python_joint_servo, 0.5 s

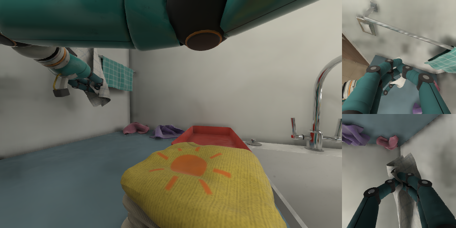R joints 120 -4 -70 56 17 -85 -5, 616 246 233, 97 2 -26, -3 100 -1, 0, tips 0 -6 146, 12 4 147, -12 4 147. L joints 143 2 91 34 -127 -99 150, 618 264 434, 22 70 -68, 98 -17 14, 0, tips 0 4 145, 12 -2 145, -12 -1 147. Torso joints 433. Base. Head -3 3. Camera 194 -5 157, 100 -5 -5, -5 -100 0
right.servo_j([2.090, -0.069, -1.230, 0.980, 0.297, -1.475, -0.079])
right.gripper.move(0.000)
right.move_thumb(0.000, -0.006, 0.146)
right.move_index(0.012, 0.004, 0.147)
right.move_middle(-0.012, 0.004, 0.147)
left.servo_j([2.504, 0.040, 1.595, 0.586, -2.221, -1.728, 2.626])
left.gripper.move(0.000)
left.move_thumb(0.000, 0.004, 0.145)
left.move_index(0.012, -0.002, 0.145)
left.move_middle(-0.012, -0.001, 0.147)
torso.move(0.433)
base.move(0.000, 0.000, 0.000)
head.move(-0.051, 0.050)

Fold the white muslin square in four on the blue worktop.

right.servo_j([2.048, 0.084, -1.219, 1.204, 0.384, -1.464, -0.233])
right.move_thumb(0.000, 0.025, 0.125)
right.move_index(0.012, -0.021, 0.132)
right.move_middle(-0.012, -0.020, 0.133)
left.servo_j([2.529, 0.046, 1.635, 0.680, -2.144, -1.713, 2.595])
left.move_thumb(0.000, -0.024, 0.126)
left.move_index(0.012, 0.020, 0.132)
left.move_middle(-0.012, 0.022, 0.132)
head.move(-0.049, 0.051)
